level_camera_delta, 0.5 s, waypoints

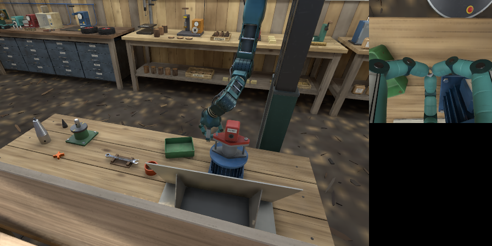R 117 627 789, 1 100 3, 70 1 -72, 7, tips 0 -12 135, 11 6 136, -10 6 136. Base. Camera 692, -1 56 83, 100 1 0

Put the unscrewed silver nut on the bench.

R507566514497500501493t500507496i487493490m513493488 B500500500
